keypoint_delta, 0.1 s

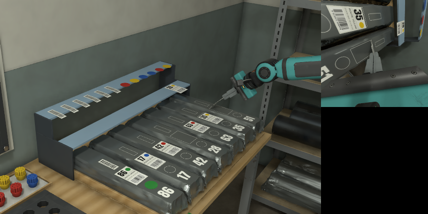R 313 644 1485, -59 70 41, -57 -72 40, 0. Camera 782, 2 43 90, 100 -5 0

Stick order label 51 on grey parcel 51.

R500502500503501499508509496
